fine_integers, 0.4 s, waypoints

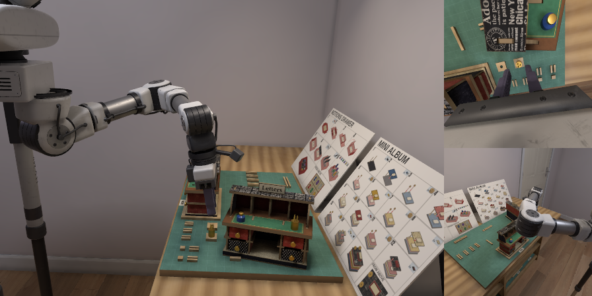R 651 -135 110, 17 -3 -98, -16 -99 0, 31. Base. Camera 544 -920 506, 15 94 -29, 99 -15 3
65123,-13451,11013,31031,-2533,2715,3070,0,0,0

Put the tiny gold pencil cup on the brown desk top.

65078,-13428,4485,31045,-2708,2841,3070,-2,2,0
